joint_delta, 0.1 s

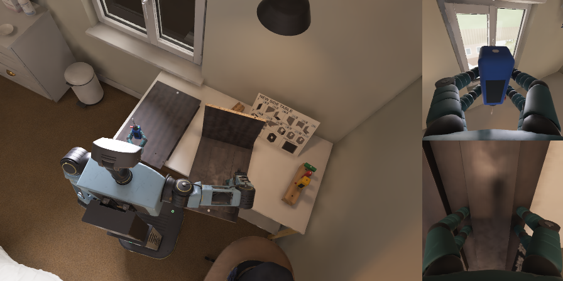R joints 65 76 -124 85 86 -32 100, 309 -489 770, 0 0 -100, 7 -100 0, 77, tips 19 -46 131, 19 47 131, -19 48 131, -19 -48 131. L joints -29 -5 -19 90 30 54 -131, 409 155 952, 93 25 26, -26 97 -2, 34, tips 19 27 131, 19 -23 129, -19 -24 129, -19 27 132. Torso joints 812. Base. Camera -172 -333 2448, 41 4 -91, 27 -96 8

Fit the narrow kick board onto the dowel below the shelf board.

R500500500500500500500492t500505500i500496500m500496500r500504500 L500500500501500500500485t499459479i499551454m499551455r499444460 B500500500
